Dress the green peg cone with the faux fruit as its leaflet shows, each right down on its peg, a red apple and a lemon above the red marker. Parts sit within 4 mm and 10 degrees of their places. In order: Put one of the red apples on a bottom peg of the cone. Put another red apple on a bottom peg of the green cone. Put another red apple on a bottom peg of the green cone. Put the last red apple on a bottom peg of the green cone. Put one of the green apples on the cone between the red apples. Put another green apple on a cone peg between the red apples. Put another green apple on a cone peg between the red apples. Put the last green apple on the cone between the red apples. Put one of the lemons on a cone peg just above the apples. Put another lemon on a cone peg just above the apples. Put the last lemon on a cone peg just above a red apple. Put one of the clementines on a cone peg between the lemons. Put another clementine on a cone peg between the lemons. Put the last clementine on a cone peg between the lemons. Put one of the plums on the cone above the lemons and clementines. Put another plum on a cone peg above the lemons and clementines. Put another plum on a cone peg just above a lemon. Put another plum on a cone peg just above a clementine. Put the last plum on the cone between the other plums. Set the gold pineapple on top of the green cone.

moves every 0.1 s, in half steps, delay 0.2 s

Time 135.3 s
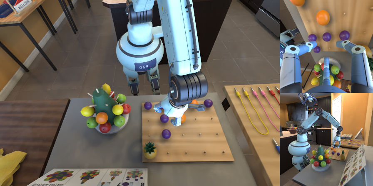C553 R528630323495598521436513424061t500462646i533519647m467520647e514514374

R554540519490492495500
R529536513493496497500
R510524505496498498500
hold
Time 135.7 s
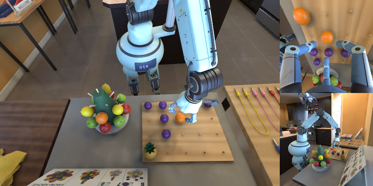C553 R541639326496599514442509419061t500462646i533519647m467520647e521515375

hold
hold
R500520500
R502540499
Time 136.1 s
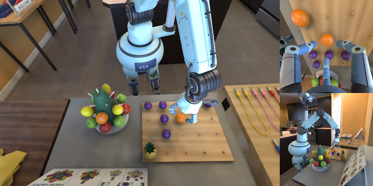C553 R541640327497599513442509419061t500462646i533519647m467520647e521515375

R501550502
R500552504
R499542505
R498528504
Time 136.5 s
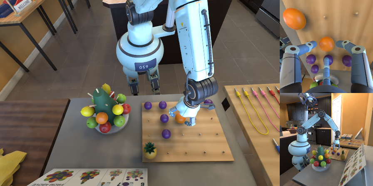C553 R541650327497599513442509419061t500462646i533519647m467520647e523521370

R499514503
hold
hold
hold
